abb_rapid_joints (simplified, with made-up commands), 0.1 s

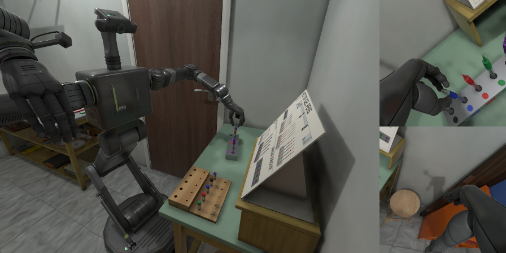R joints 108 80 -62 118 -90 98 -143, 369 -361 437, 0 0 -100, 100 0 0, 96, tips 15 -12 123, 21 106 124, 4 106 125, -13 107 122, -28 104 102. L joints 64 93 -79 111 58 -42 45, 415 485 141, 3 1 -100, -98 -20 -3, 16, tips 14 -31 125, 23 -62 126, 6 -62 125, -10 -41 61, -22 -40 57. Torso joints 296. Base. Camera 797 -464 589, -56 72 -42, 79 61 -2
T_ROB_R: MoveAbsJ [108.4,79.6,-62.0,117.6,-89.6,98.4,-142.7], v10, fine, tool0;
T_ROB_R: g_MoveTo 96.0;
T_ROB_R: Set_thumb [14.9,-12.1,123.1];
T_ROB_R: Set_index [21.1,105.7,124.2];
T_ROB_R: Set_middle [3.9,106.3,125.3];
T_ROB_R: Set_ring [-12.5,106.7,121.6];
T_ROB_R: Set_little [-28.2,104.4,102.2];
T_ROB_L: MoveAbsJ [64.4,93.3,-79.0,111.1,57.7,-42.4,45.2], v10, fine, tool0;
T_ROB_L: g_MoveTo 16.4;
T_ROB_L: Set_thumb [14.4,-31.0,124.6];
T_ROB_L: Set_index [23.3,-62.5,125.7];
T_ROB_L: Set_middle [5.7,-62.4,125.4];
T_ROB_L: Set_ring [-9.7,-41.3,61.4];
T_ROB_L: Set_little [-21.8,-39.8,56.8];
Set_torso [296.0];
Set_base [0.0,0.0,0.0];

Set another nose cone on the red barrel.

T_ROB_L: MoveAbsJ [65.0,93.8,-78.2,111.5,59.0,-43.5,44.2], v40, fine, tool0;
T_ROB_L: Set_thumb [14.6,-30.4,124.0];
T_ROB_L: Set_index [23.4,-62.2,125.9];
T_ROB_L: Set_middle [6.7,-62.4,125.4];
T_ROB_L: Set_ring [-9.8,-41.8,63.0];
T_ROB_L: Set_little [-21.8,-39.8,58.8];
Set_base [-0.1,-0.1,0.0];
